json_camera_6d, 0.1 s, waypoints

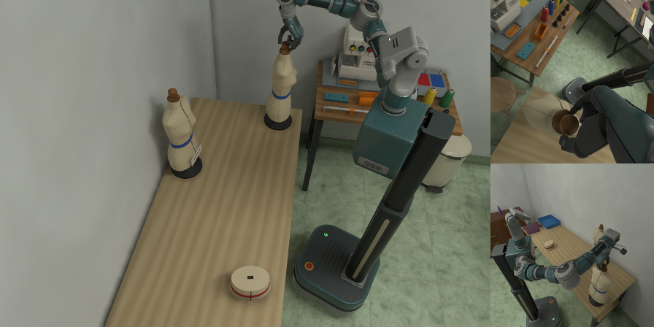R 172 -498 1532, -37 51 78, 89 45 13, 26, tips 15 19 124, 15 76 125, 6 43 74, -10 40 66, -21 39 59. Base. Camera 2113, 0 -63 -78
{"arm": {"position": [0.172, -0.498, 1.532], "rotation": [0.283, -0.738, 0.613, 0.886, 0.446, 0.129], "gripper": 0.026, "thumb": [0.015, 0.019, 0.124], "index": [0.015, 0.076, 0.125], "middle": [0.006, 0.043, 0.074], "ring": [-0.010, 0.040, 0.066], "little": [-0.021, 0.039, 0.059]}, "base": [0.000, 0.000, 0.000]}

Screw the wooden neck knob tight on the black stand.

{"arm": {"position": [0.172, -0.498, 1.533], "rotation": [0.296, -0.736, 0.609, 0.881, 0.457, 0.123], "gripper": 0.022, "thumb": [0.015, 0.024, 0.124], "index": [0.015, 0.070, 0.125], "middle": [0.006, 0.044, 0.074], "ring": [-0.010, 0.040, 0.066], "little": [-0.021, 0.039, 0.058]}, "base": [0.000, 0.000, 0.001]}
